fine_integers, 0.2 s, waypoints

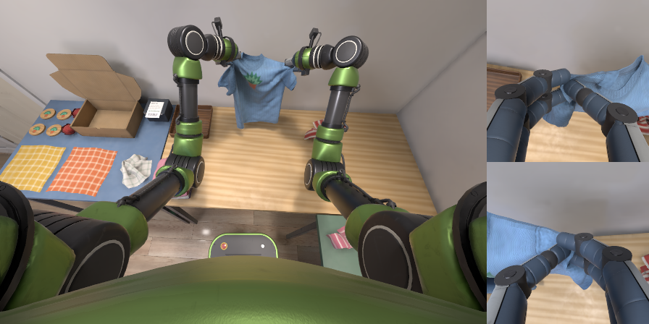R 733 -190 400, 71 11 -69, 2 -99 -14, 0, tips 0 -5 145, 12 -3 144, -12 6 147. L 732 50 429, 71 -10 -69, -1 -99 13, 0, tips 0 4 146, 12 -6 146, -12 -6 147. Base. Head 0 63. Camera 99 -1 852, 45 0 -89, 0 -100 0
73336,-19041,40029,-27708,583,-11635,0,0,-533,14489,1152,-253,14431,-1151,601,14726,73186,4956,42892,27832,551,11712,0,0,394,14592,1151,-610,14637,-1152,-587,14696,0,0,0,6,10989

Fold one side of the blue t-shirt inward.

73342,-19043,40031,-27711,581,-11633,0,0,2327,12577,1152,-1938,13336,-1151,-1965,13303,73177,4957,42903,27830,553,11715,0,0,-2755,12427,1152,1814,13298,-1151,1847,13317,-3,-1,1,12,10989
